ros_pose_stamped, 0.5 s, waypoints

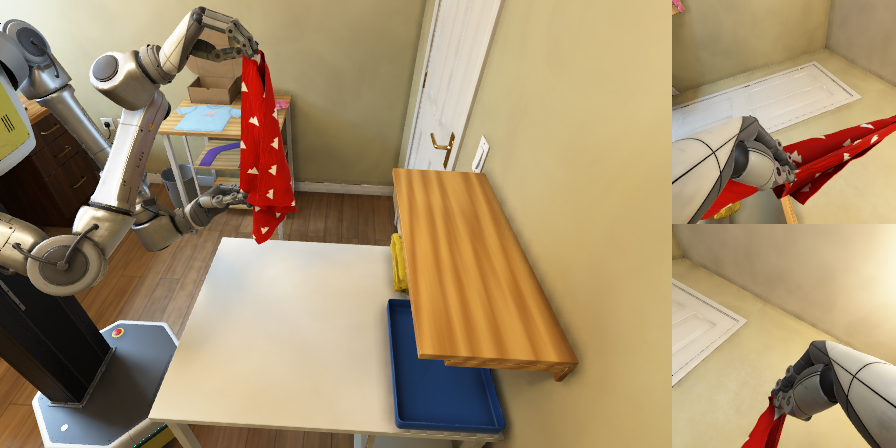R 696 35 1511, 94 19 -27, 27 6 96, 0, tips 18 46 134, 26 54 136, 6 51 136, -11 47 129. L 647 13 1192, 90 -27 34, -28 -96 0, 0, tips 18 -47 135, 26 -56 136, 8 -54 137, -11 -52 131. Base. Camera 870 -653 1697, 0 76 -65, 100 4 4
right_pose: {position: {x: 0.6962, y: 0.0352, z: 1.5106}, orientation: {x: 0.503, y: 0.619, z: 0.467, w: 0.382}}
right_gripper: {position: 0.0000}
right_thumb: {thumb_x: 0.0178, thumb_y: 0.0460, thumb_z: 0.1338}
right_index: {index_x: 0.0257, index_y: 0.0540, index_z: 0.1357}
right_middle: {middle_x: 0.0057, middle_y: 0.0514, middle_z: 0.1358}
right_ring: {ring_x: -0.0112, ring_y: 0.0468, ring_z: 0.1288}
left_pose: {position: {x: 0.6474, y: 0.0128, z: 1.1924}, orientation: {x: 0.568, y: -0.082, z: 0.810, w: 0.118}}
left_gripper: {position: 0.0000}
left_thumb: {thumb_x: 0.0179, thumb_y: -0.0472, thumb_z: 0.1349}
left_index: {index_x: 0.0256, index_y: -0.0563, index_z: 0.1360}
left_middle: {middle_x: 0.0076, middle_y: -0.0536, middle_z: 0.1368}
left_ring: {ring_x: -0.0111, ring_y: -0.0517, ring_z: 0.1314}
base: {forward: 0.0000, left: 0.0000, turn_left: 0.000}

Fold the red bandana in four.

right_pose: {position: {x: 0.6972, y: 0.0301, z: 1.5084}, orientation: {x: 0.503, y: 0.623, z: 0.466, w: 0.377}}
right_thumb: {thumb_x: 0.0228, thumb_y: 0.0828, thumb_z: 0.1129}
right_index: {index_x: 0.0182, index_y: 0.0290, index_z: 0.1227}
right_middle: {middle_x: 0.0051, middle_y: 0.0384, middle_z: 0.1278}
right_ring: {ring_x: -0.0112, ring_y: 0.0466, ring_z: 0.1287}
left_pose: {position: {x: 0.6463, y: 0.0171, z: 1.1920}, orientation: {x: 0.572, y: -0.102, z: 0.807, w: 0.109}}
left_thumb: {thumb_x: 0.0235, thumb_y: -0.0882, thumb_z: 0.1114}
left_index: {index_x: 0.0194, index_y: -0.0323, index_z: 0.1239}
left_middle: {middle_x: 0.0049, middle_y: -0.0388, middle_z: 0.1284}
left_ring: {ring_x: -0.0111, ring_y: -0.0522, ring_z: 0.1313}
base: {forward: 0.0000, left: -0.0001, turn_left: 0.000}
